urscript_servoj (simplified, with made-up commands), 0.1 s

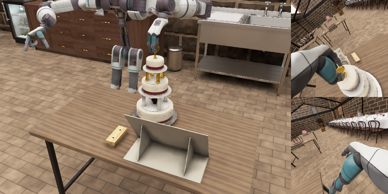R joints 50 77 -46 131 29 -58 125, 638 -313 1142, 51 52 -69, 72 -70 0, 85, tips 21 -14 152, 21 129 153, 8 54 93. L joints 114 92 -91 112 81 -67 23, 567 556 1236, 0 0 -100, -100 -2 0, 28, tips 22 -33 153, 30 -82 154, 6 -82 154. Torso joints 551. Base. Camera 1876 1123 1750, -78 -37 -51, -43 90 -1
right: servoj([0.8663, 1.3496, -0.8104, 2.2903, 0.5082, -1.0160, 2.1737])
right: rq_move(73)
right: set_thumb([0.021, -0.014, 0.152])
right: set_index([0.021, 0.129, 0.153])
right: set_middle([0.008, 0.054, 0.093])
left: servoj([1.9954, 1.6140, -1.5867, 1.9604, 1.4054, -1.1767, 0.3999])
left: rq_move(195)
left: set_thumb([0.022, -0.033, 0.153])
left: set_index([0.030, -0.082, 0.154])
left: set_middle([0.006, -0.082, 0.154])
set_torso([0.551])
set_base([0.000, 0.000, 0.0000])

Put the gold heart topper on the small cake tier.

right: set_thumb([0.022, -0.014, 0.152])
right: set_index([0.021, 0.130, 0.153])
left: rq_move(153)
left: set_thumb([0.022, -0.022, 0.153])
left: set_index([0.030, -0.094, 0.154])
left: set_middle([0.006, -0.094, 0.154])
set_base([0.000, 0.000, 0.0001])
